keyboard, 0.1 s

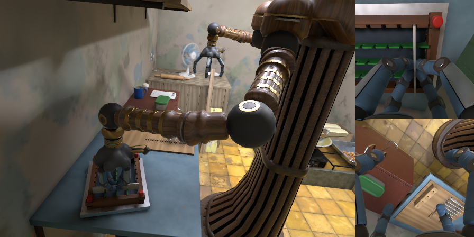R 240 368 1547, 0 100 0, -22 0 -97, 157, tips 0 -89 179, 89 0 179, 0 88 179, -88 0 179. L -177 593 638, 1 100 0, 85 0 -53, 6, tips 0 13 178, 13 0 178, 0 -13 178, -13 1 178. Base. Camera 665, 4 43 90, 100 -8 0

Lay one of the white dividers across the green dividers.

L> f2 x6 index 0 2 -1 middle -1 -1 0 ring -1 -2 0
